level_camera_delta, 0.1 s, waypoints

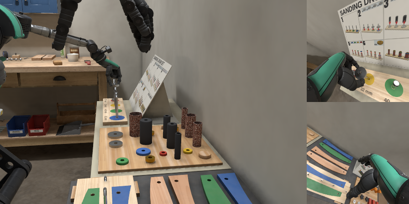R -73 31 418, 0 100 0, 99 0 12, 96, tips 15 -12 123, 21 106 124, 4 106 125, -13 107 122, -28 104 102. L -196 318 1472, 12 99 -12, -65 -1 -76, 23, tips 15 -20 124, 15 -71 125, 6 -45 63, -10 -43 56, -22 -42 51. Base. Camera 445, 0 27 96, 100 -1 0

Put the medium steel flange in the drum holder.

R500500500t500500500 L500548500492500491484t501489498i502512497m500500500r500501500l500500500 B500500500
